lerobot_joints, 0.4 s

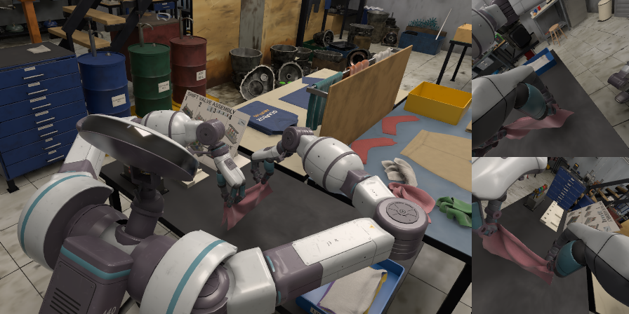R joints 134 43 -94 102 111 -56 -25, 727 -39 160, 1 0 -100, 18 98 0, 0, tips 17 52 151, 29 65 154, 6 67 155. L joints 122 45 -78 121 109 -66 -26, 553 -2 159, -1 0 -100, 18 98 -1, 0, tips 20 -46 154, 29 -64 155, 5 -60 154. Torso joints 291. Base. Camera -274 -463 941, 74 40 -53, 50 -86 5
{"right_j1.pos": 134.3, "right_j2.pos": 43.4, "right_j3.pos": -93.8, "right_j4.pos": 102.2, "right_j5.pos": 110.9, "right_j6.pos": -56.5, "right_j7.pos": -25.3, "right_grip.pos": 0, "right_thumb_x.pos": 17.2, "right_thumb_y.pos": 51.7, "right_thumb_z.pos": 151.4, "right_index_x.pos": 29.0, "right_index_y.pos": 65.4, "right_index_z.pos": 153.9, "right_middle_x.pos": 5.8, "right_middle_y.pos": 66.7, "right_middle_z.pos": 154.8, "left_j1.pos": 122.4, "left_j2.pos": 44.8, "left_j3.pos": -78.0, "left_j4.pos": 121.3, "left_j5.pos": 109.1, "left_j6.pos": -65.6, "left_j7.pos": -26.0, "left_grip.pos": 0, "left_thumb_x.pos": 20.1, "left_thumb_y.pos": -46.0, "left_thumb_z.pos": 154.0, "left_index_x.pos": 28.5, "left_index_y.pos": -64.5, "left_index_z.pos": 155.3, "left_middle_x.pos": 5.1, "left_middle_y.pos": -60.0, "left_middle_z.pos": 154.4, "t1.pos": 291.4, "forward.pos": 0.0, "left.pos": 0.0, "turn_left.pos": 0.0}

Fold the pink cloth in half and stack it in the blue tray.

{"right_j1.pos": 131.8, "right_j2.pos": 45.0, "right_j3.pos": -94.1, "right_j4.pos": 103.2, "right_j5.pos": 109.3, "right_j6.pos": -55.1, "right_j7.pos": -26.5, "right_grip.pos": 0, "right_thumb_x.pos": 22.5, "right_thumb_y.pos": 63.3, "right_thumb_z.pos": 147.6, "right_index_x.pos": 29.7, "right_index_y.pos": 56.4, "right_index_z.pos": 151.0, "right_middle_x.pos": 6.0, "right_middle_y.pos": 60.8, "right_middle_z.pos": 151.9, "left_j1.pos": 120.2, "left_j2.pos": 43.7, "left_j3.pos": -79.4, "left_j4.pos": 121.9, "left_j5.pos": 105.3, "left_j6.pos": -63.6, "left_j7.pos": -24.6, "left_grip.pos": 0, "left_thumb_x.pos": 23.4, "left_thumb_y.pos": -66.0, "left_thumb_z.pos": 147.1, "left_index_x.pos": 28.7, "left_index_y.pos": -51.1, "left_index_z.pos": 150.2, "left_middle_x.pos": 6.8, "left_middle_y.pos": -55.3, "left_middle_z.pos": 151.9, "t1.pos": 291.3, "forward.pos": 0.0, "left.pos": -0.1, "turn_left.pos": 0.0}
